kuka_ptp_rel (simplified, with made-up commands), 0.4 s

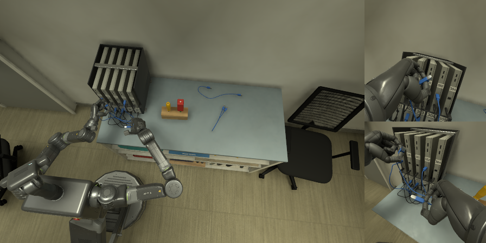R joints 75 78 -54 119 95 -53 41, 466 -233 191, -3 56 -83, 99 15 6, 0, tips 16 38 106, 19 52 108, 7 45 63, -10 43 56, -22 41 51. L joints 67 4 -58 111 -18 -82 105, 566 -96 281, 71 -59 -39, -70 -50 -51, 2, tips 17 -34 107, 19 -56 107, 6 -46 62, -10 -43 55, -22 -42 51. Torso joints 196. Base. Camera 97 -587 1354, 35 3 -93, 11 -99 1

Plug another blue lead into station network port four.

R: PTP_REL {A1 6.21, A2 -1.50, A3 -2.86, A4 2.90, A5 -4.13, A6 3.11, A7 -18.62}
L: PTP_REL {A1 5.62, A2 -0.45, A3 7.85, A4 7.31, A5 12.76, A6 -3.39, A7 -4.52}
L: GRIP(0.0)
L: SET_thumb({thumb_x 1.1, thumb_y -0.2, thumb_z 0.0})
L: SET_middle({middle_x 0.0, middle_y 0.0, middle_z 1.1})
